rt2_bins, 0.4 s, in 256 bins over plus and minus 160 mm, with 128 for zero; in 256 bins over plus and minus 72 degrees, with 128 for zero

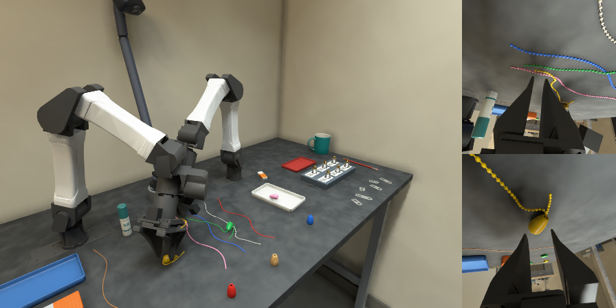R 308 -139 28, 30 -46 -84, 86 52 3, 34. L 175 -18 25, 16 -46 -87, 95 30 1, 16. Camera 786 -318 476, -72 60 -36, 64 76 -2

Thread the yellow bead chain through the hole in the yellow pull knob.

0 144 105 185 137 117 116 51 155 135 175 123 126 138 83
